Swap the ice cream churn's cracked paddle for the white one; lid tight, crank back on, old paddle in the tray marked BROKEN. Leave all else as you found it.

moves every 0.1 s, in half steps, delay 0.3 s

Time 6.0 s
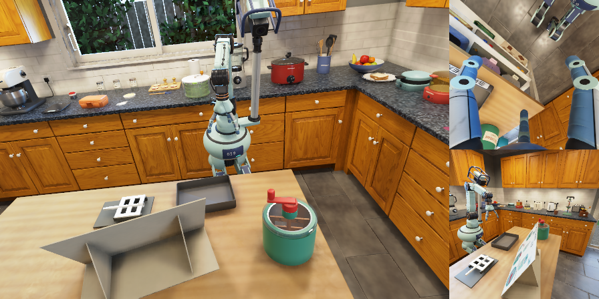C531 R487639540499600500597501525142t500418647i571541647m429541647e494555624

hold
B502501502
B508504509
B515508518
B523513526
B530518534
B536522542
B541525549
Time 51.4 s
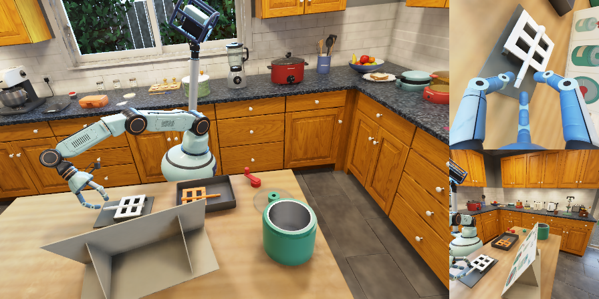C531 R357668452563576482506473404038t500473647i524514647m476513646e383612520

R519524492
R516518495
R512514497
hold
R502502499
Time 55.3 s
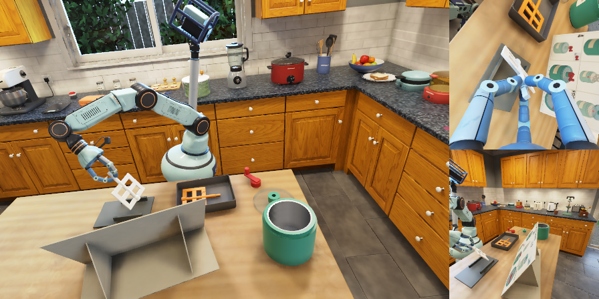C531 R377639457559580486514473405009t500488646i510504645m487507645e404584526

R618460487495450544500i491496495m512489492
R621462487494452542500
R619468488491458537500
R613470490491464530500
R602470490494472523500
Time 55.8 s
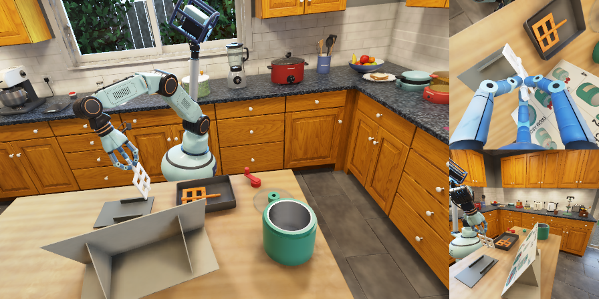C531 R401627455528596503558485420008t500488645i509504644m486506645e428573527

R578474491496482515500
R556480494497490507500
R529490497498496501500i492497496m512488492
R509498499500498500500
R500500500
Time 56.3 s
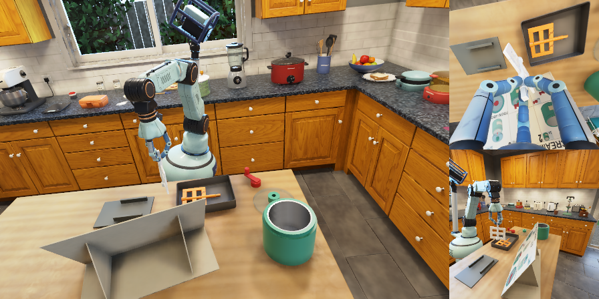C531 R431618451501600500582500443008t500488645i509504644m486506645e450566535

hold
hold
B503501498
Rm514490490 B509503493
B515505488
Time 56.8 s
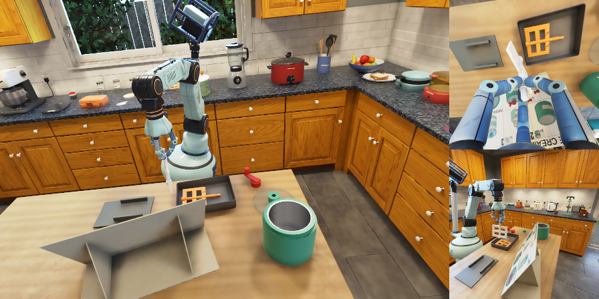C531 R433618451500600500583500444008t500488645i508505644m485505645e451566535

B520508484
Rt499514493i494495497m515490491 B525510480
B531511476
B537513471
Rt499513492 B541514468
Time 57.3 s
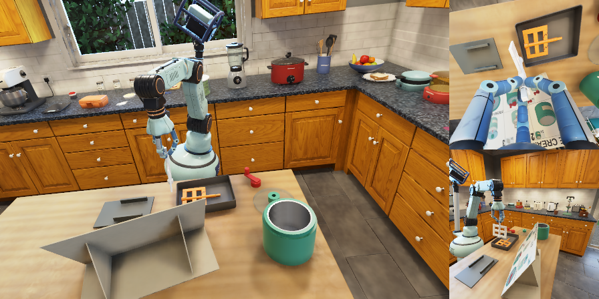C531 R435618454501600500581500441008t500488645i508505644m485505645e457566539

B545515464
Rt499513492m516490490 B550517460
Rt499513492 B555519457
Rt499513492 B559520454
Rt499513492 B561520452
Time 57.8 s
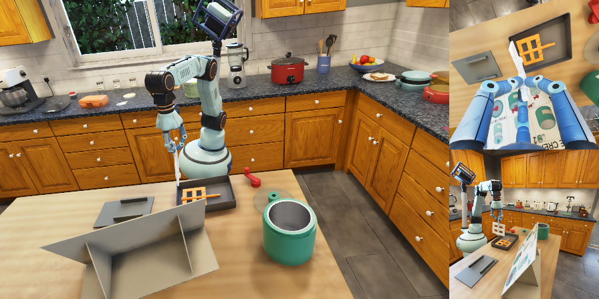C531 R441618463501600500574500433008t500489645i508505645m485505645e471566544

Rt499513493 B563521450
Rt499513493m516490490 B566522448
Rt498513493i494496496 B568522447
Rt498513493 B569522446
Rt498513493 B568522446
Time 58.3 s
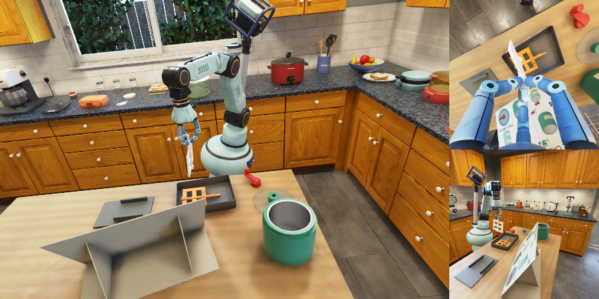C531 R455618477501600500559500420008t500489645i509505645m485506645e504566550

Rt498513493i494496497 B569523445
Rt498513493m517490490 B569523445
Rt498513493 B568522447
Rt498513493 B566521448
Rt498513493 B564521450
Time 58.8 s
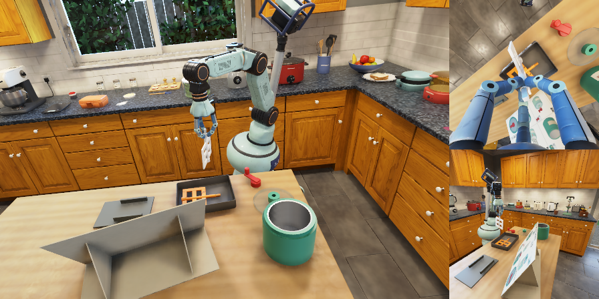C531 R470618487501600500543500410008t500489645i509505645m486506645e529566550

Rt498513493 B562521452
Rt498512493 B558520454
Rt498512493 B556519455
Rt498512493 B551517459
Rt498512492m516489489 B548516462
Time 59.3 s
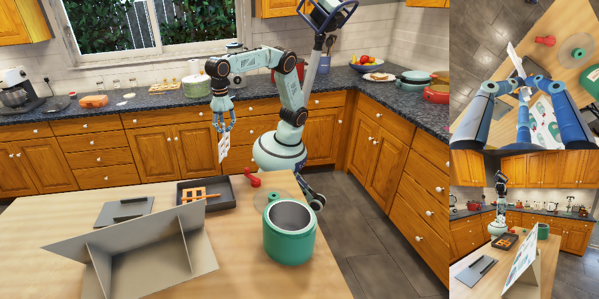C531 R489618494500600500525500403008t500490645i509505645m486507645e558566545

Rt498512493i494497497 B543515466
Rt498512493 B538514470
Rt498512493m515489491 B533512474
Rt498512493 B528510478
Rt498512493 B522508483
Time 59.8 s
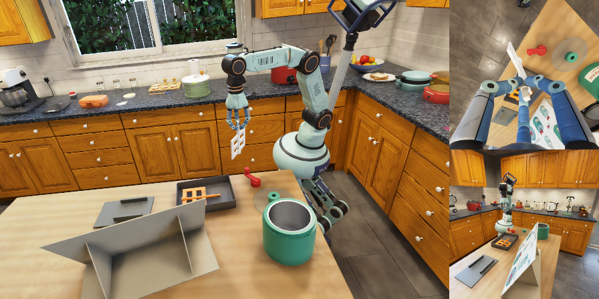C531 R505618497500600500509500400008t500490645i509505645m486507645e583566535

Rt498512493m516489489 B516506487
Rt498512493 B510504491
Rt498512493 B505501496
Rt498512493m515489490 B505499494
Rt498512493 B513498484
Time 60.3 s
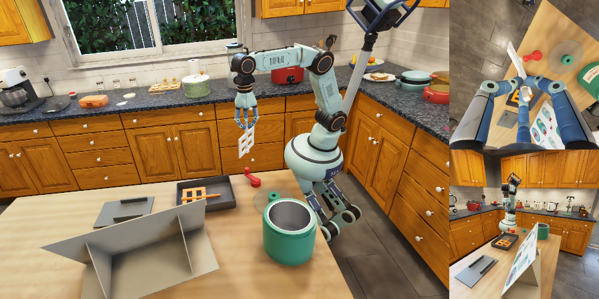C531 R512618498500600500502500400008t500490645i509505645m486507645e591566531

Rt498512493 B525497471
R506498494501500502500t498512493 B536495458
Rt498512493 B544492446
R499500498t498512493i493498497 B552490437
Rt498512493 B557489430
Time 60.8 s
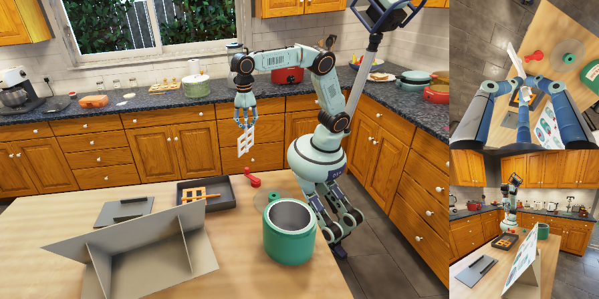C531 R512618499500600500495500400008t500490645i509505645m486507645e594566525

Rt498512493 B560488426
Rt498512493 B560488426
Rt498512493 B559488428
Rt498512493 B556488430
Rt498512493 B551490436
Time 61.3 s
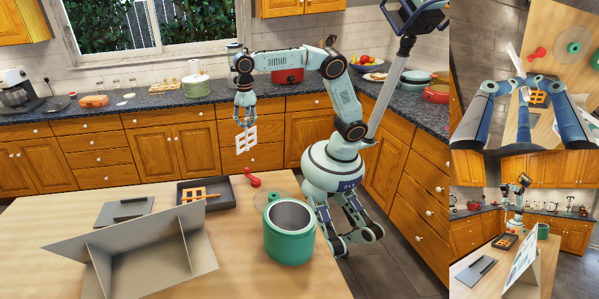C531 R511618501500600500470500405008t500490645i509505645m486507645e597566506

Rt498512493 B545492445
Rt498512493 B536494457
Rt498512493 B526495468
Rt498512493 B515497480
Rt498512493
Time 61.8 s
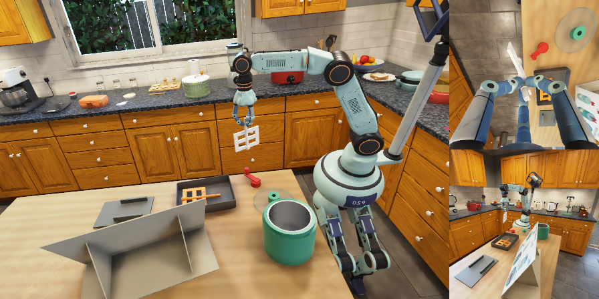C531 R511618504500600500450500414008t500490645i509505645m486507645e596566492

Rt498511493
Rt498511494
Rt498511494
Rt498511494m516489490
Rt498512494
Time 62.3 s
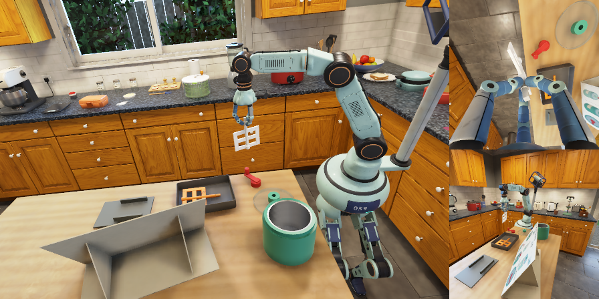C531 R511618505500600500444500417008t500490645i509505645m486507645e595566487

Rt498512494
Rt498512494
Rt498511494
Rt498511493
R502494492t498511493
